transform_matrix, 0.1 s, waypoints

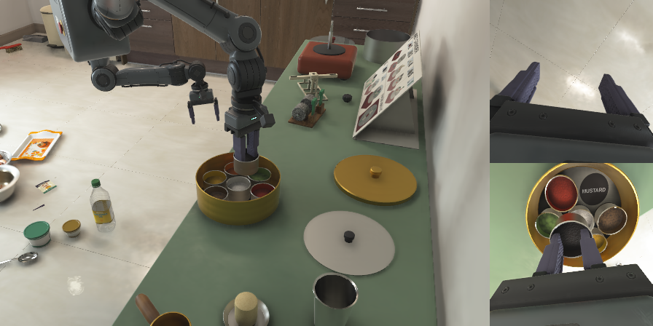R 187 -682 809, 0 0 -100, -98 -21 0, 30. L 386 3 536, 5 -16 -99, -89 44 -12, 94. Base. Camera -236 -1408 1352, 41 72 -56, 87 -50 0
right matrix: 0.214 -0.977 0.000 0.187 -0.977 -0.214 0.002 -0.682 -0.002 -0.001 -1.000 0.809; gripper: 0.030
left matrix: -0.456 -0.889 0.049 0.386 -0.882 0.444 -0.157 0.003 0.118 -0.115 -0.986 0.536; gripper: 0.094
base: 0.000 0.000 0.000

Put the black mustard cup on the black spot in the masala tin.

right matrix: 0.171 -0.985 0.000 0.156 -0.985 -0.171 0.002 -0.719 -0.002 -0.001 -1.000 0.810; gripper: 0.033
left matrix: -0.456 -0.889 0.049 0.386 -0.882 0.444 -0.157 0.003 0.117 -0.115 -0.986 0.536
base: 0.000 0.000 0.001
